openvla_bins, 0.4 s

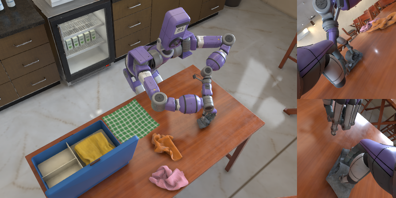R 381 128 1800, -22 73 65, 77 -28 58, 38, tips 15 20 124, 21 73 125, 4 74 125, -12 74 121. L 382 33 1851, -3 91 42, -2 -42 91, 0, tips 21 -44 80, 17 -48 125, 6 -43 74, -10 -40 66. Base. Camera 1486, 3 -64 -77

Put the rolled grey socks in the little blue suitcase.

131 125 128 153 153 108 101 128 128 128 128 128 128 128 128 128 128 128 128 128 128 128 128 128 128 0 128 128 128 128 128 128 128 128 128 128 128 128 128 128 128
